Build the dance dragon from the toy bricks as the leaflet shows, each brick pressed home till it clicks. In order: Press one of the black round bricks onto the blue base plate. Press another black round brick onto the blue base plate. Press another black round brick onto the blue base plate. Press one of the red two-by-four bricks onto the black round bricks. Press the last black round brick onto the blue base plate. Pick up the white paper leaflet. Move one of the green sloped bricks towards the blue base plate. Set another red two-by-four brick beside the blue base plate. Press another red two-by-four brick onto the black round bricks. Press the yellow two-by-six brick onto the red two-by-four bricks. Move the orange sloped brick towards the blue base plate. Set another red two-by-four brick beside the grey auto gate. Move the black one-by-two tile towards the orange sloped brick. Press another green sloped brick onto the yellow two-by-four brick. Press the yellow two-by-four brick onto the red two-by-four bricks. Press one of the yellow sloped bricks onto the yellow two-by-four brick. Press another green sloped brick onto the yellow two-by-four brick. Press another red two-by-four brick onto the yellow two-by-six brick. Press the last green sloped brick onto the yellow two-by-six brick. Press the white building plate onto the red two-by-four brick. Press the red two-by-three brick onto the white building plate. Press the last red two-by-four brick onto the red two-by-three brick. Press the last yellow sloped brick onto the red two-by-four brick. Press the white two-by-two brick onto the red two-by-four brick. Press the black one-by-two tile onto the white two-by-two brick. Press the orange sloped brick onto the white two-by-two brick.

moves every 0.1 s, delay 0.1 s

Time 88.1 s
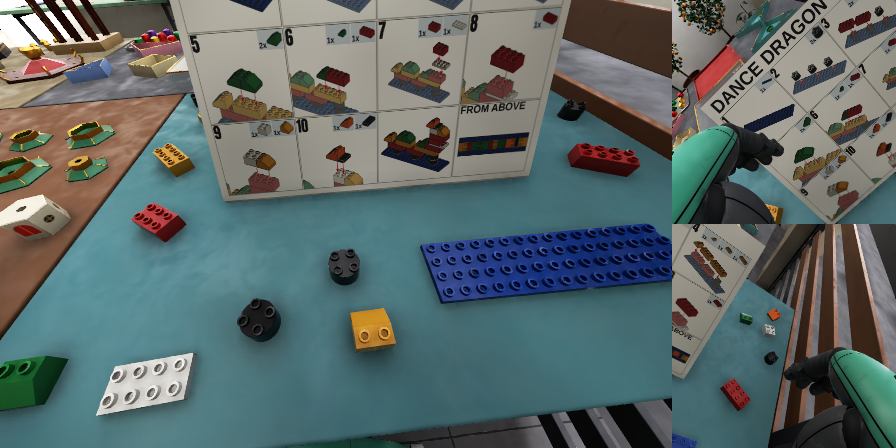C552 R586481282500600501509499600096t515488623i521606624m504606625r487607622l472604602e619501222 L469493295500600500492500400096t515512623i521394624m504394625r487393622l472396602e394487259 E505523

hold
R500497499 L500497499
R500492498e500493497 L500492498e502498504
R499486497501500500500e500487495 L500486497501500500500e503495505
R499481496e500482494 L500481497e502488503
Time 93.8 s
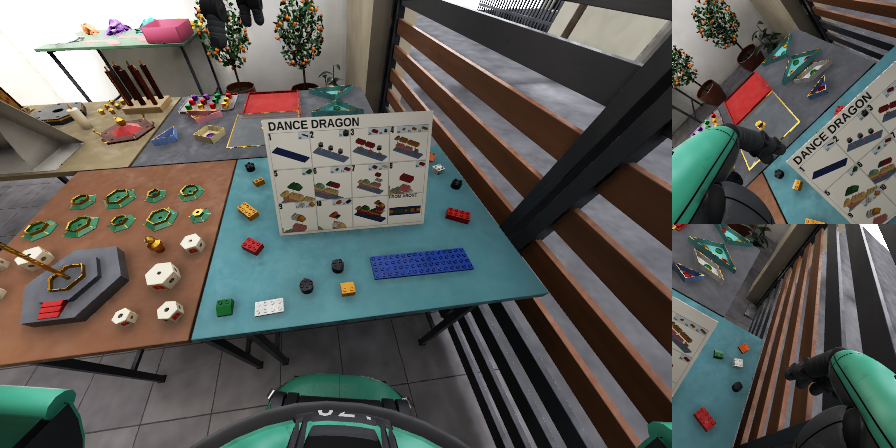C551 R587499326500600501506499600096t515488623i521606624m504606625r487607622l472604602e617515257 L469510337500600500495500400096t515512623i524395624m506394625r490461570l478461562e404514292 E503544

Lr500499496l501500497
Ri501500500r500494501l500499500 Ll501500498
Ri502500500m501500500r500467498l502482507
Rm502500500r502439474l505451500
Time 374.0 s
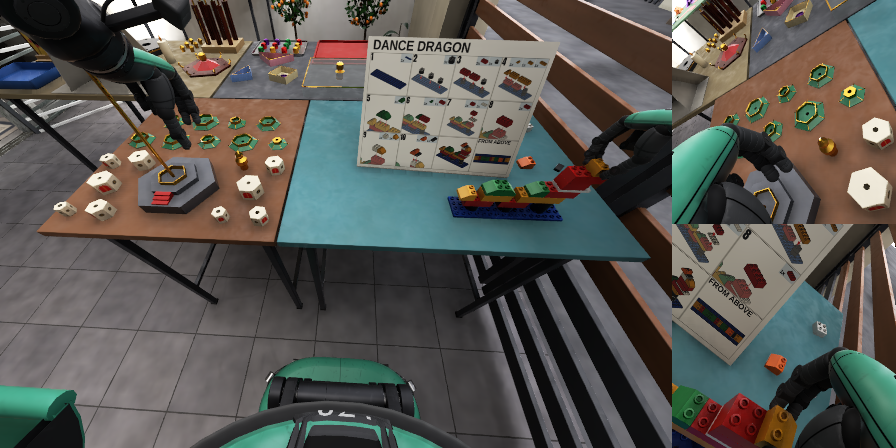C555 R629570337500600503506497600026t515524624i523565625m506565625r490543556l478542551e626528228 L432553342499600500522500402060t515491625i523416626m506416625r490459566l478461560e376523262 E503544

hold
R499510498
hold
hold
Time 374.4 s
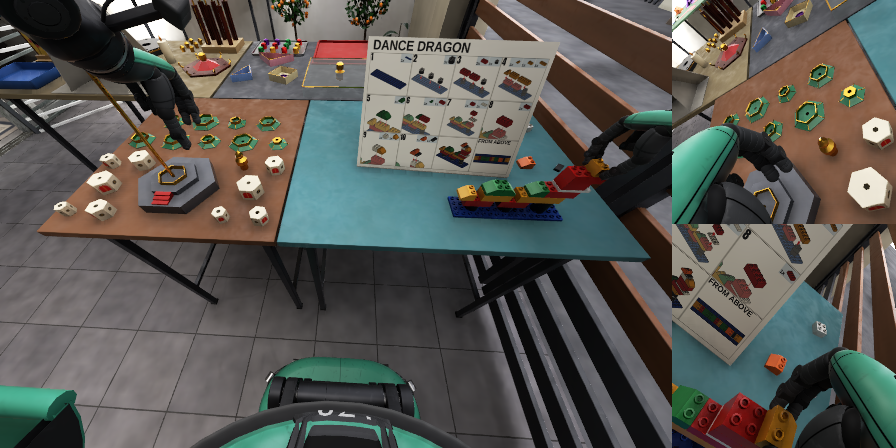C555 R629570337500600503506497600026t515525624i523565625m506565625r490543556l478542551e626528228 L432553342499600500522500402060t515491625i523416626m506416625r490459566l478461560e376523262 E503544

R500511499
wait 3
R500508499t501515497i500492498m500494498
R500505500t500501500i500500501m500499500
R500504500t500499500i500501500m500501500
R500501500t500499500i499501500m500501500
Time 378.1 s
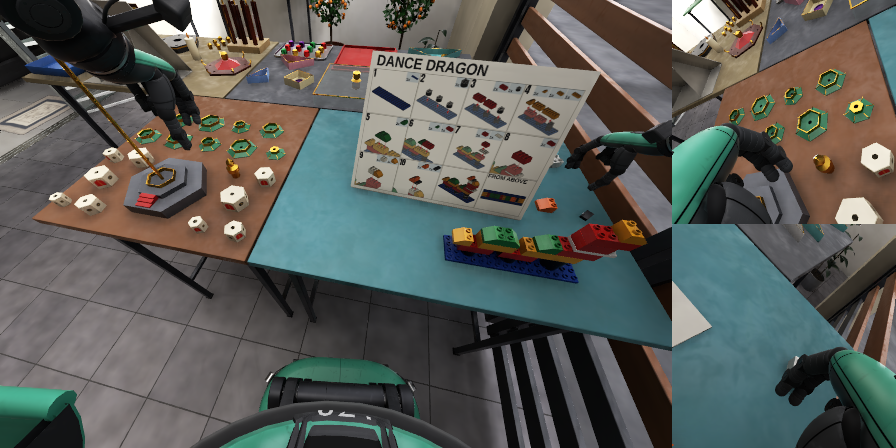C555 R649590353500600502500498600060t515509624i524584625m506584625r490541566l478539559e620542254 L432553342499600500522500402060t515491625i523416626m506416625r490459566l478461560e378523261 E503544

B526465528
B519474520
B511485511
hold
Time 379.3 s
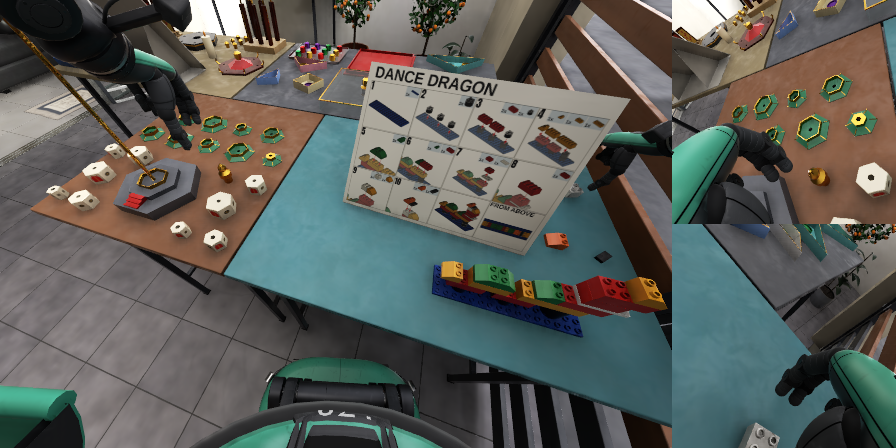C555 R649590353500600502500498600060t515509624i524584625m506584625r490541566l478539559e618542251 L432553342499600500522500402060t515491625i523416626m506416625r490459566l478461560e376523261 E503544

R507518497
R506524498t500505500i500495500m500495500
R503522499t500504500i500495500m500495500
R500517499t500504500i500495500m500495500
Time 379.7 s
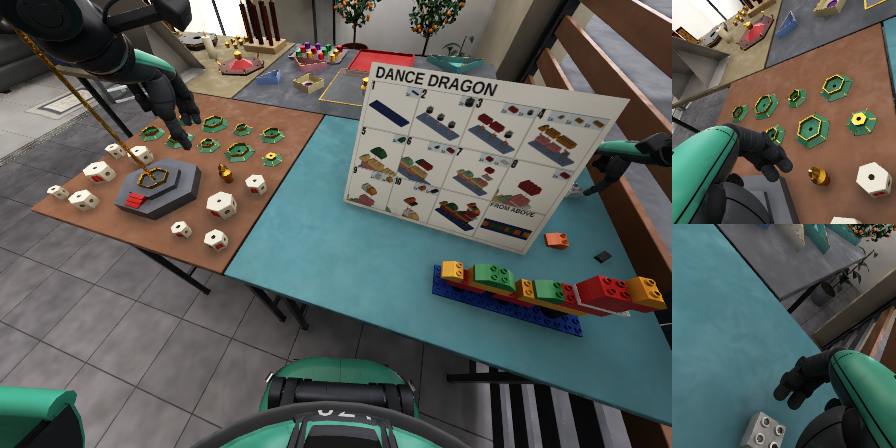C555 R651597352500600501500499600049t515514624i524578625m506578625r490541566l478539559e617545252 L432553342499600500522500402060t515491625i523416626m506416625r490459566l478461560e376523261 E503544

R500511499t500504500i500496500m500495500
R500505500t500504500i500496500m500495500
Rt500504500i500496500m500495500
Rt500504500i500496500m500495500
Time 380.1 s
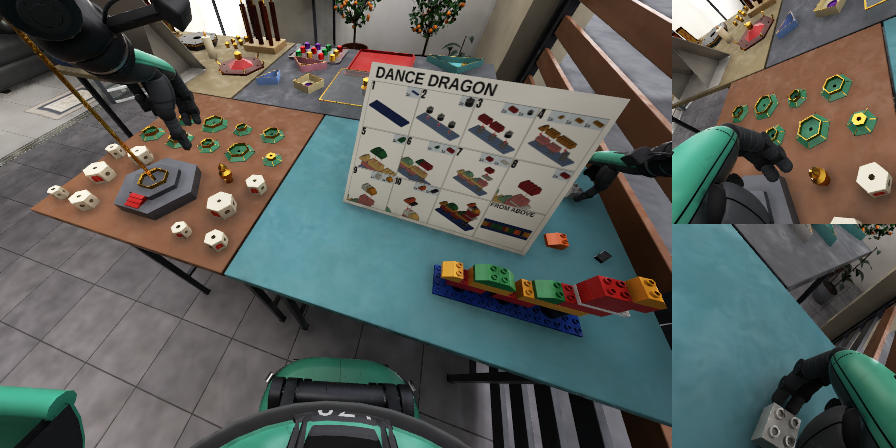C555 R651602352500600501500499600038t515519624i524572625m506572625r490541566l478539559e616546253 L432553342499600500522500402060t515491625i523416626m506416625r490459566l478461560e376523261 E503544

R500499500t500504500i500496500m500495500
R500498500t500505500i500496500m500495500
R500494500t500505500i500496500m500495500
R500483500t499500500i500496500m501500500
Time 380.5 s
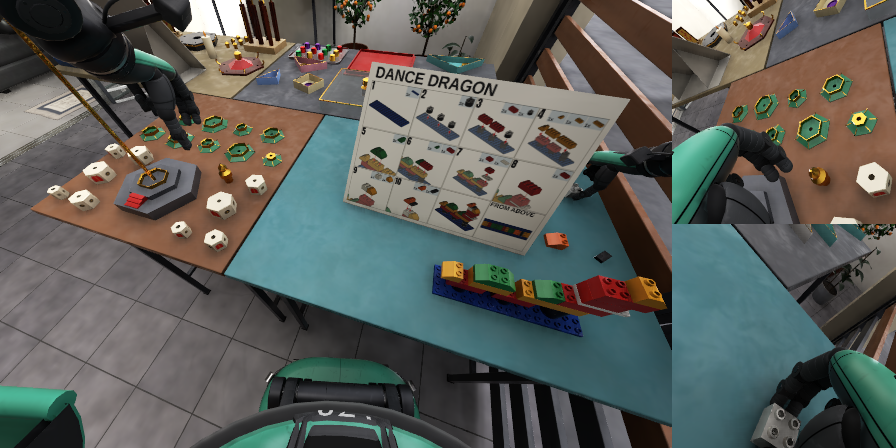C555 R651601352500600501500499600030t515523625i524567625m506567626r490541566l478539559e616546253 L432553342499600500522500402060t515491625i523416626m506416625r490459566l478461560e376523261 E503544

R500470500t500507498i499498499m500497498
R500455499t501519495i499494498m500492496r500500498l501500498
R499444499t503529491i498490497m499487495r500500497
R499438499t503529490i498487496m499486494l501501497
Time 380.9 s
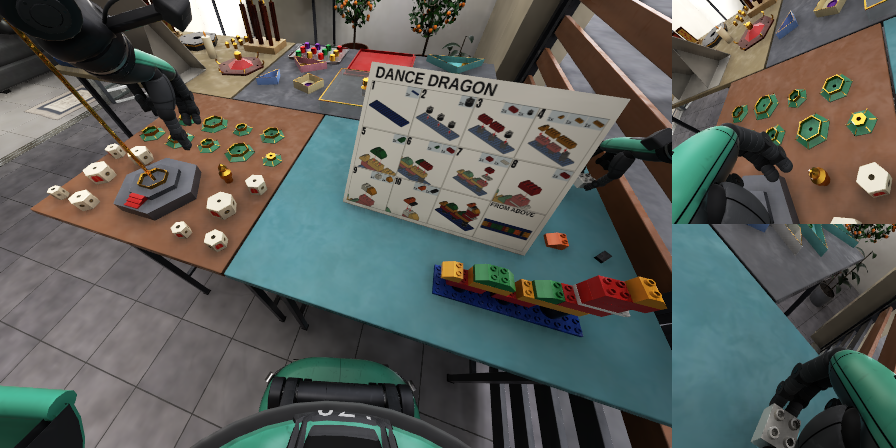C555 R651587352500600502500498600027t515525624i524566625m506566625r490541565l479539558e618541251 L432553342499600500522500402060t515491625i523416626m506416625r490459566l478461560e376523261 E503544

R497436499t503528491r500500497
R490437498500500500500i499486496m500485494r500500497l500500498
R482439495l500500498e504481497
R473443492500499500500r500500497l500500498
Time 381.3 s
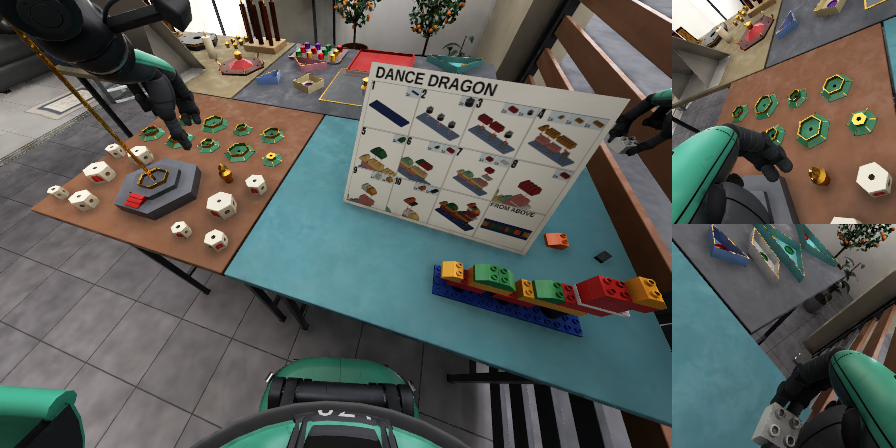C555 R648561351500600502500498600026t516525624i524566625m506566625r490541561l479540556e620533251 L432553342499600500522500402060t515491625i523416626m506416625r490459566l478461560e376523261 E503544

R466447490
R459453489500498500500i498487496r500501497l500501498
R454457488
R450461487499498501500
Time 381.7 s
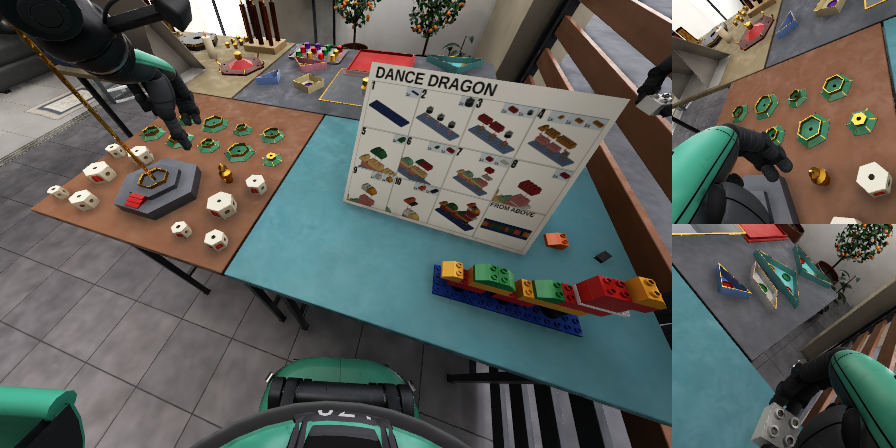C555 R633540347501600503498497600026t516525624i524566625m507566625r490541558l479540553e621529248 L432553342499600500522500402060t515491625i523416626m506416625r490459566l478461560e376523261 E503544

R448463486499498501500r499501498l500501498
R447465486499498501500
R447465486500498501500
R446466486500498501500e495490512
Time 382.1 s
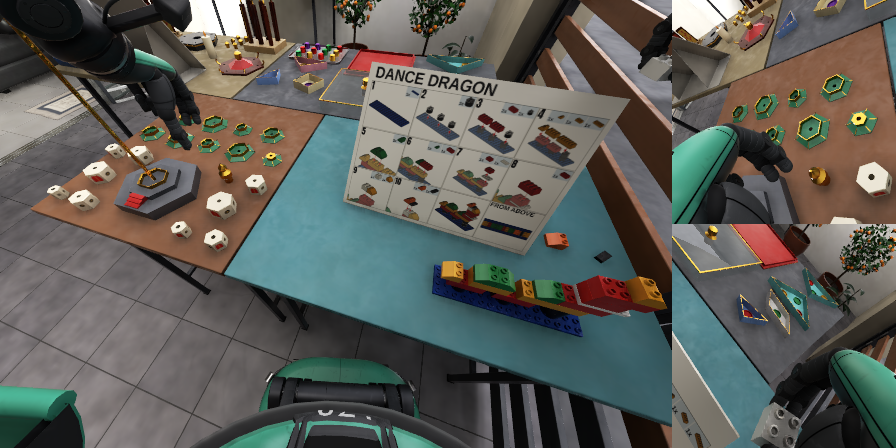C555 R612525341501600502496498600026t516525624i524566625m507566625r490542556l478542551e621527249 L432553342499600500522500402060t515491625i523416626m506416625r490459566l478461560e376523261 E503544

R446468485499498500500
R447472486499498500500
R450478487500498501500
R461490490500498501500
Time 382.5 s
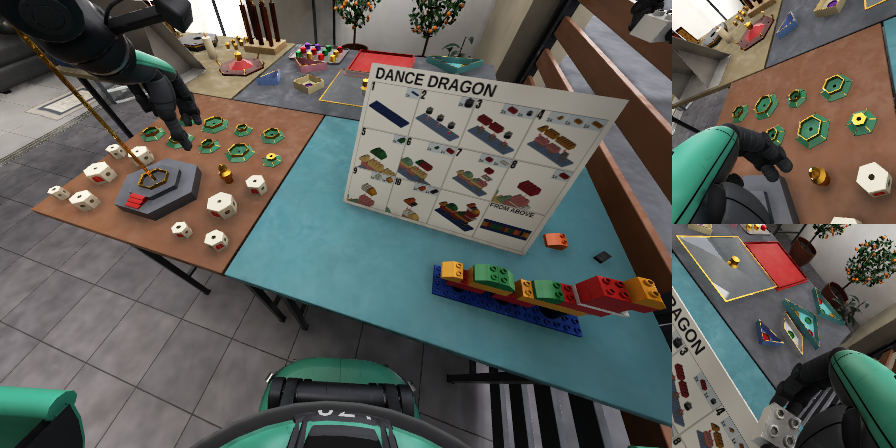C555 R590513335501600502494498600026t516525624i524566625m507566625r490542556l478542551e618523256 L432553342499600500522500402060t515491625i523416626m506416625r490459566l478461560e376523262 E503544

R474501493
R487505496
hold
hold
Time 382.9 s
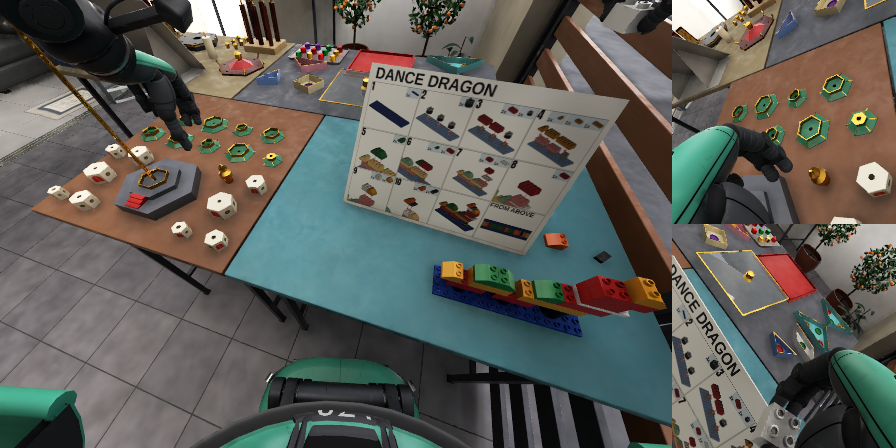C555 R580513333500600502492498600026t516525624i524566625m507566625r490542556l478542551e617523257 L432553342499600500522500402060t515491625i523416626m506416625r490459566l478461560e376523261 E503544

hold
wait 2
R501500500
hold
hold
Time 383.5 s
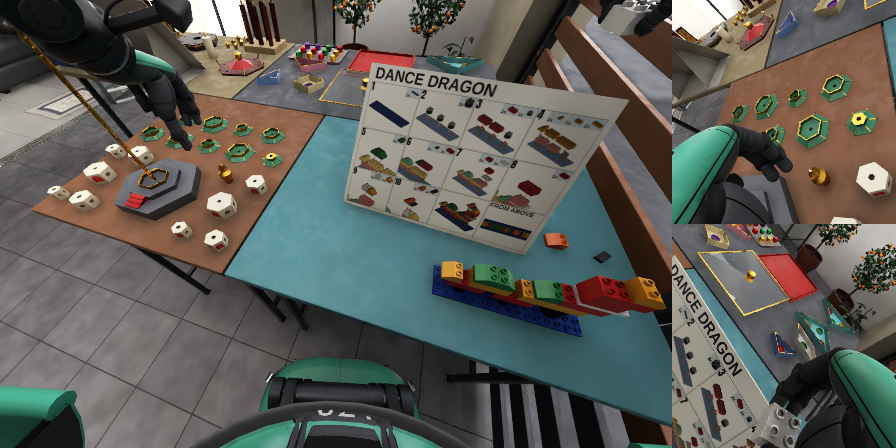C555 R581513333500600502492498600026t516525624i524566625m507566625r490542556l478542551e617524257 L432553342499600500522500402060t515491625i523416626m506416625r490459566l478461560e376523261 E503544

hold
R500511500
R500524500
R500535500
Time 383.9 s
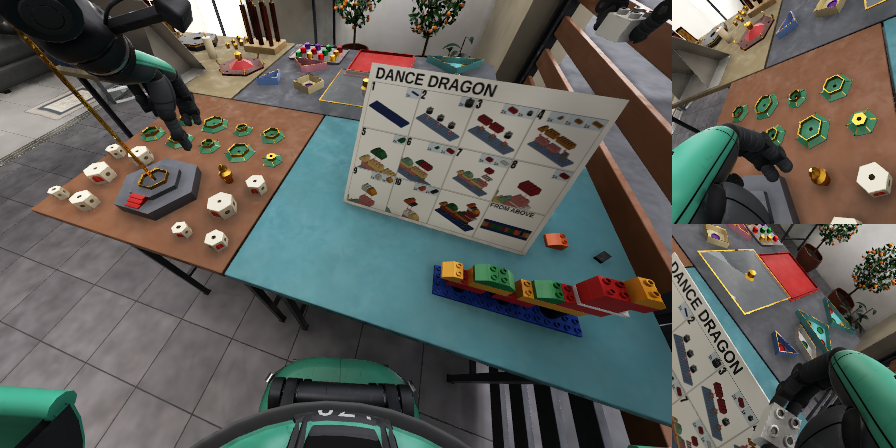C555 R581517333500600502492498600026t516525624i524566625m507566625r490542556l478542551e618525255 L432553342499600500522500402060t515491625i523416626m506416625r490459566l478461560e376523261 E503544

R500539499
R500535499
R500526499500499500500
R500513500
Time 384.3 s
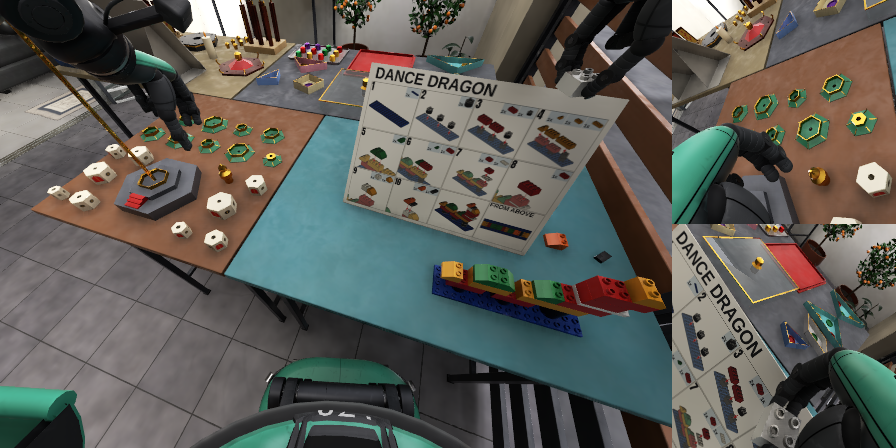C555 R580531333500600502492498600026t516525624i524566625m507566625r490542556l478542551e621529248 L432553342499600500522500402060t515491625i523416626m506416625r490459566l478461560e376523261 E503544

R500505500
hold
hold
B500500499
B497503491
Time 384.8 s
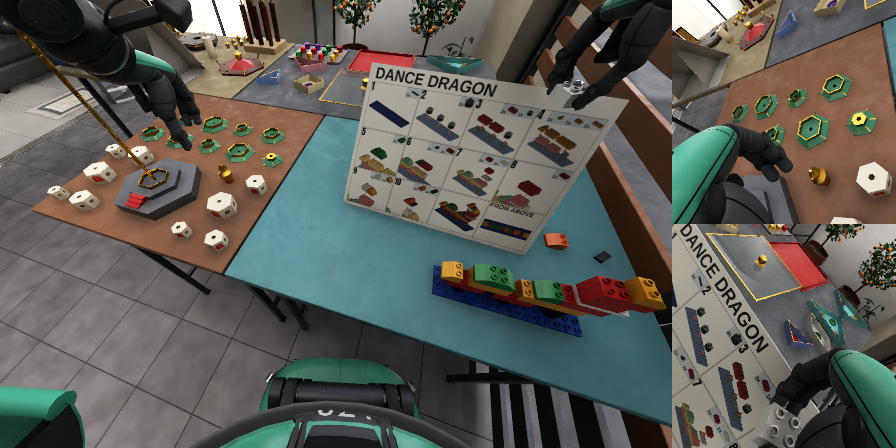C555 R580533333500600502491498600026t516525624i524566625m507566625r490542556l478542551e621529247 L432553342499600500522500402060t515491625i523416626m506416625r490459566l478461560e376523261 E503544

B492509477
B487515460
B483521447
B479525436
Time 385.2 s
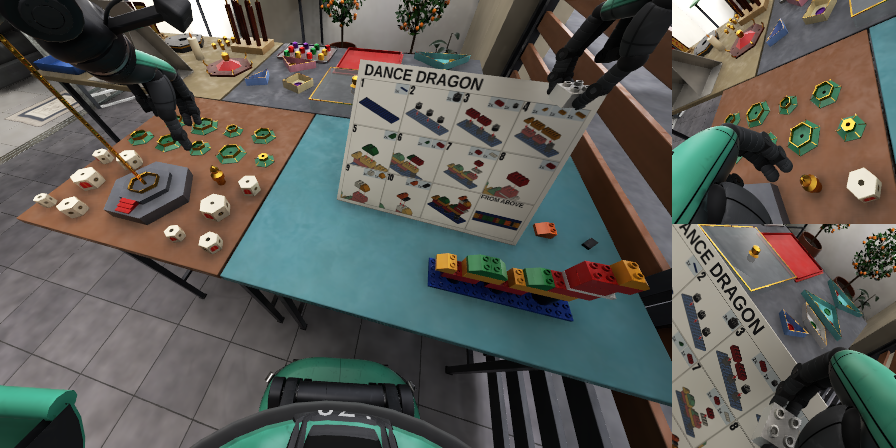C555 R580533333500600502491498600026t516525624i524566625m507566625r490542556l478542551e621529243 L432553342499600500522500402060t515491625i523416626m506416625r490459566l478461560e375523263 E503544

Rm499486495r500501500 B477528430
B478528429
B479526433
B481523441
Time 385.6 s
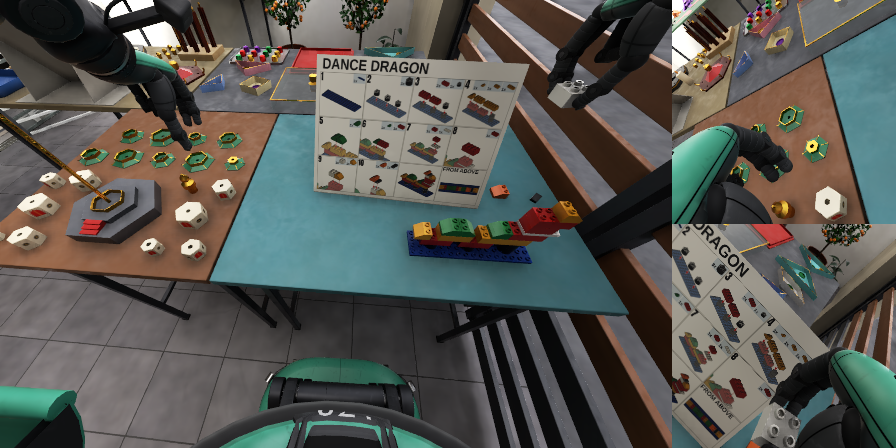C555 R581533333500600502491498600026t516525624i524566625m507566625r490543556l478542551e621530243 L432553342499600500522500402060t515491625i523416626m506416625r490459566l478461560e376523264 E503544

R500500501 B485518453
B490512469
B495505486
R502501502499500500500
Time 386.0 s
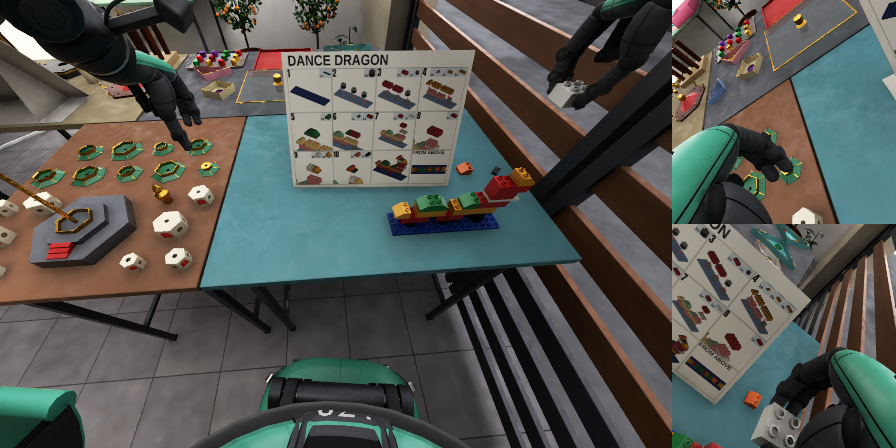C555 R580532333500600502491498600026t516525624i524566625m507566625r490543556l478542551e622530247 L432553342499600500522500402060t515491625i523416626m506416625r490459566l478461560e376523262 E503544

hold
hold
hold
R499499499
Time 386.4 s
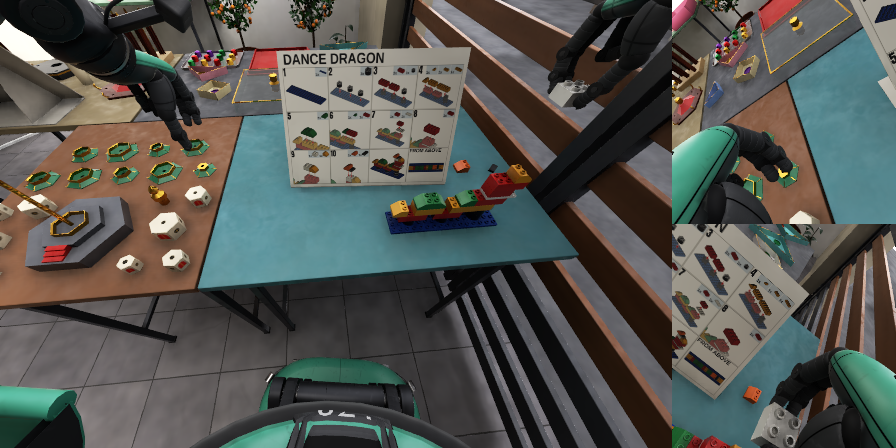C555 R580533333500600501491499600026t516525624i524566625m507566625r490543556l478542551e621529247 L432553342499600500522500402060t515491625i523416626m506416625r490459566l478461560e376523261 E503544

hold
hold
hold
hold
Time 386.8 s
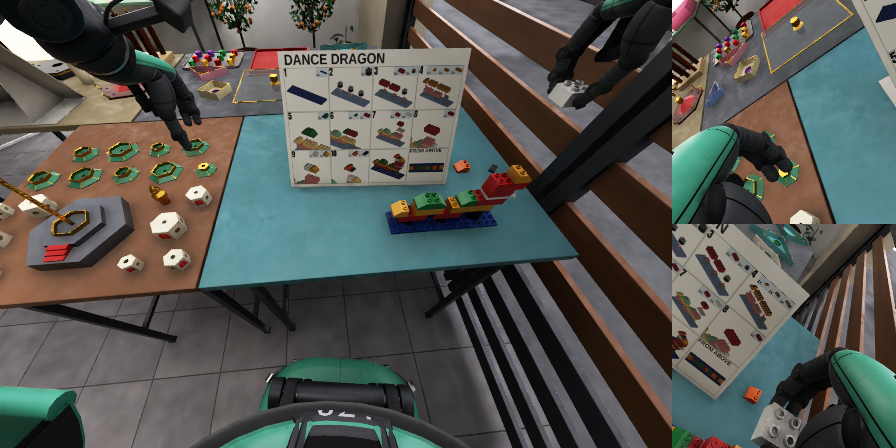C555 R580533333500600501491499600026t516525624i524566625m507566625r490543556l478542551e621529247 L432553342499600500522500402060t515491625i523416626m506416625r490459566l478461560e376523261 E503544

hold
R500511500
R500524500
R500537500
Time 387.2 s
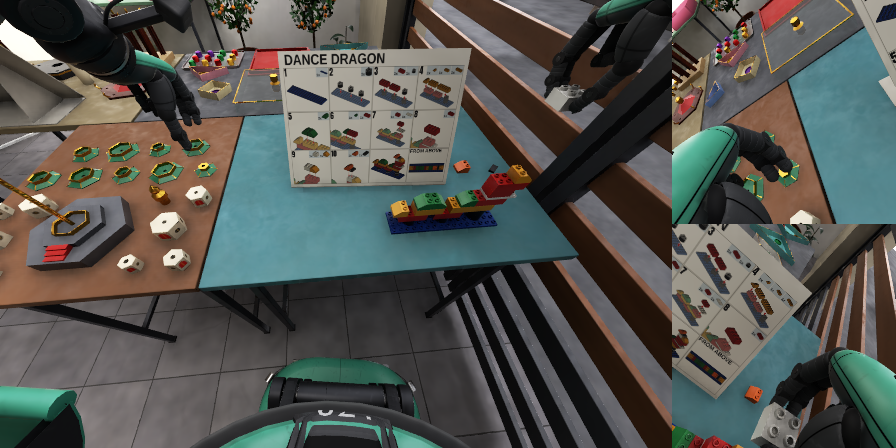C555 R580537333500600501491499600026t516525624i524566625m507566625r490543556l478542551e622530245 L432553342499600500522500402060t515491625i523416626m506416625r490459566l478461560e376523261 E503544

R501543500
R501546499501501500500
R500544499
R500536499
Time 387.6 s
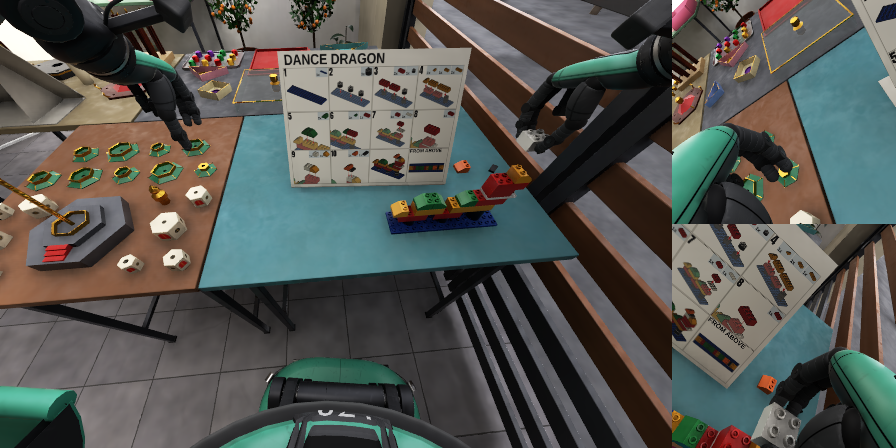C555 R581556333500600502492498600026t516525624i524566625m507566625r490543556l478542551e624532238 L432553342499600500522500402060t515491625i523416626m506416625r490459566l478461560e376523261 E503544

R500526500
R500513500
R500504500
hold
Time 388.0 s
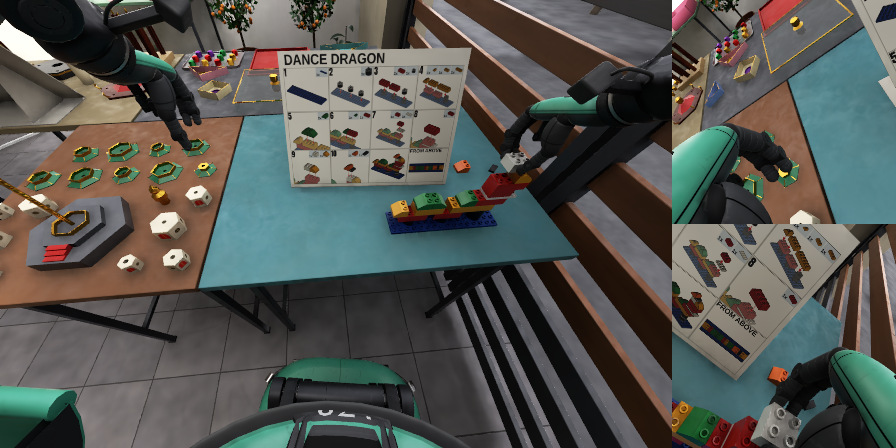C555 R581563333500600502492498600026t516525624i524566625m507566625r490543556l478542551e624532236 L432553342499600500522500402060t515491625i523416626m506416625r490459566l478461560e376523261 E503544

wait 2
R500501500
R499507499
R498514499500499500500
R499516499
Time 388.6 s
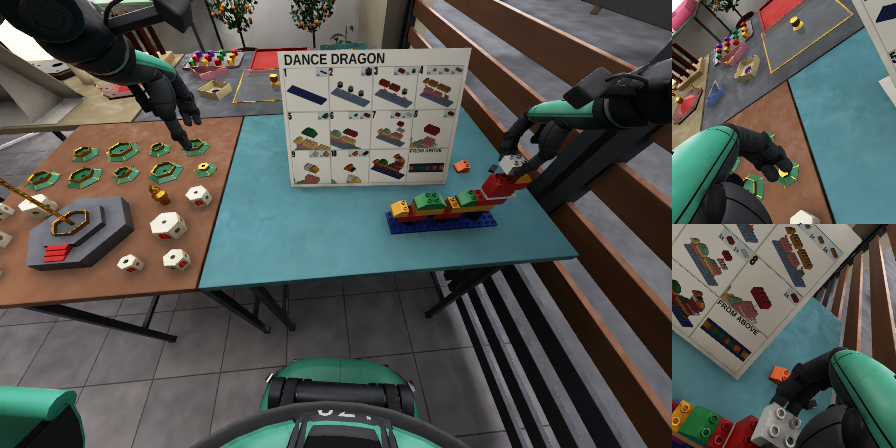C555 R580566333500600502492498600026t516525624i524566625m507566625r490543556l478542551e624532235 L432553342499600500522500402060t515491625i523416626m506416625r490459566l478461560e376523261 E503544

R501514500
R502510500
R501509500
R500508499
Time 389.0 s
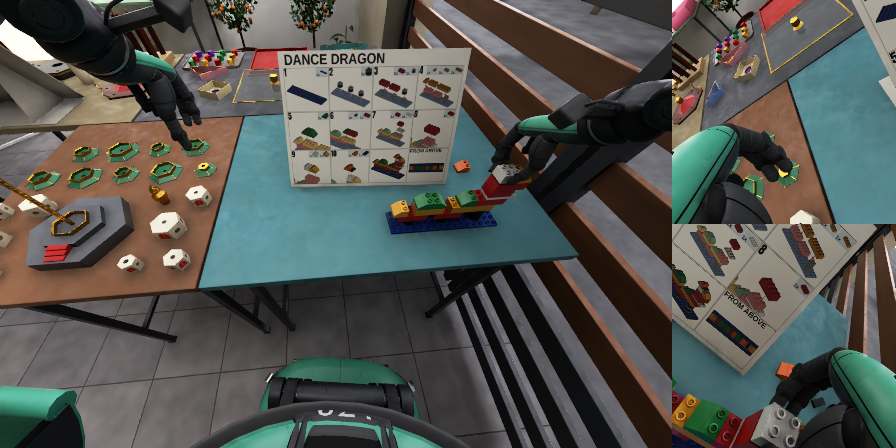C555 R580570333500600503491497600026t516525624i524566625m507566625r490543556l478542551e625532234 L432553342499600500522500402060t515491625i523416626m506416625r490459566l478461560e376523262 E503544

R501509499499500500500
hold
R501507499
hold
R501508499
hold
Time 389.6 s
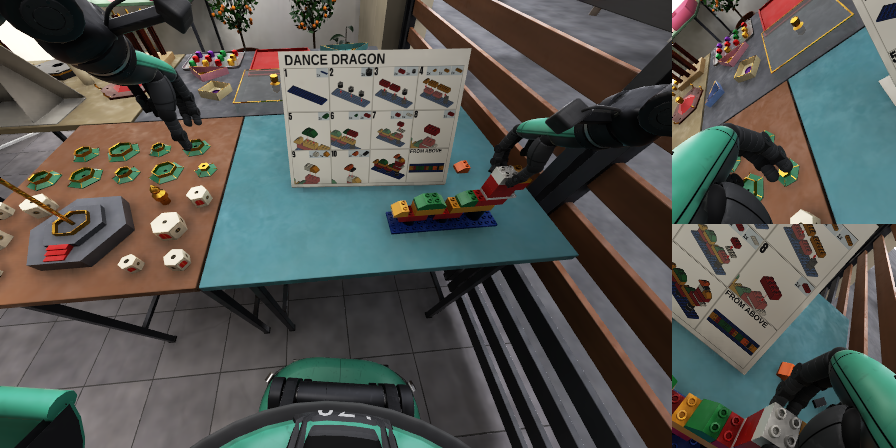C555 R581571334500600503491497600026t515525624i524566625m507566625r490543556l478542551e625532235 L432553342499600500522500402060t515491625i523416626m506416625r490459566l478461560e376523262 E503544

R501509499
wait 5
R501506499t502514497i500494499m499493498
R501504500t500499500i500499500m500499500
R501503500i500501500m500501500
R500500500t500499500i500502500m500502500
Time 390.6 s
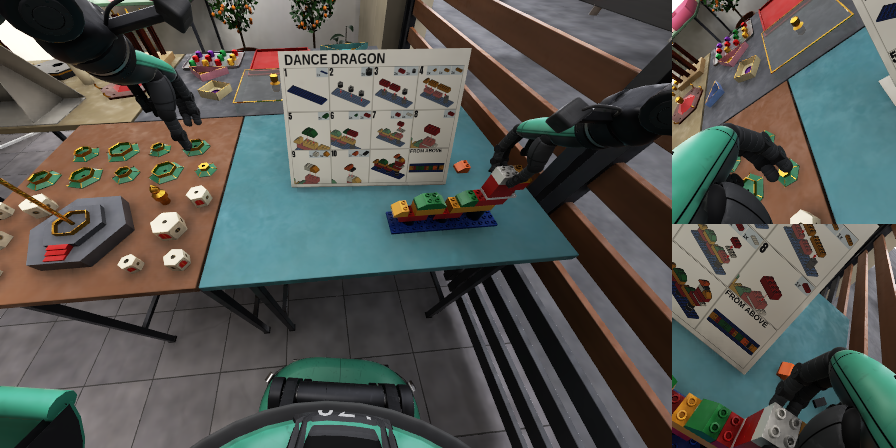C555 R581571333500600502491498600029t515523624i524567625m506567625r490543556l478542551e624533234 L432553342499600500522500402060t515491625i523416626m506416625r490459566l478461560e376523261 E503544

R500486499t500499500i500502500m500502500
R501470501t500498500i500503500m500502500
R506459508500504500500t500493500i500508500m500508500r500500503l500499503
R512461517500509500500t500488500i500514500m500514500r500499504
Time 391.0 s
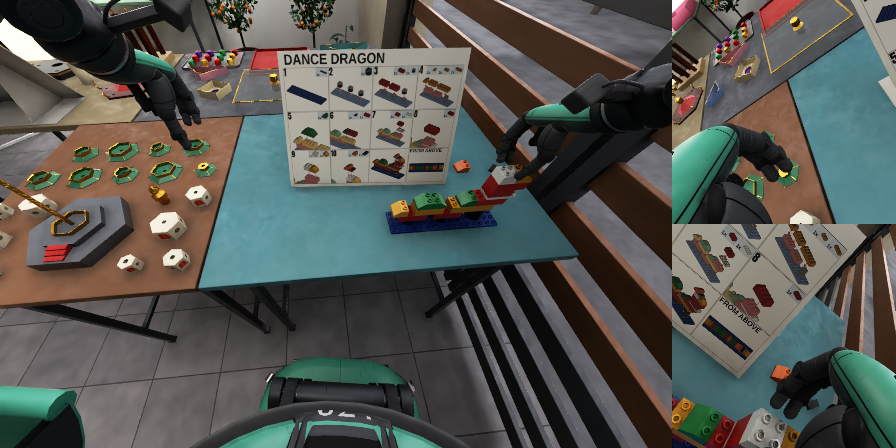C555 R582561334500600502493498600036t515520624i524572625m506571626r490543557l478541551e624533237 L432553342499600500522500402060t515491625i523416626m506416625r490459566l478461560e376523262 E503544

R521481530500517500500t500489500m500513500r500498507l501498506
R528505541500522500500
R530522544499524500500r500501503l500500503
R530527542500523500500i500501500r500500502l500500502
